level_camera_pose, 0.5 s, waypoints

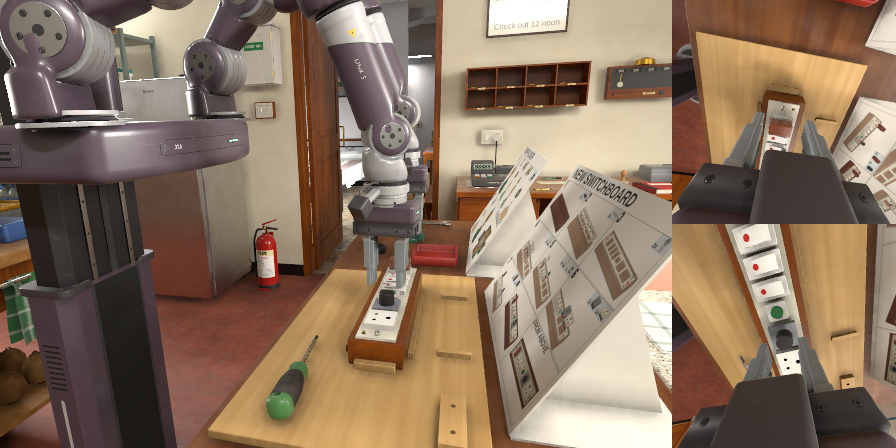R 73 251 649, 0 100 0, 94 0 -34, 36. L 127 219 842, 0 100 0, 96 0 -27, 51. Base. Camera 363, -1 24 97, 100 3 0
R518563412500600500594500466036 L532555460500600500596500473051 B500500500

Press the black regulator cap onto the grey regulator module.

R518545412499600500594501466036
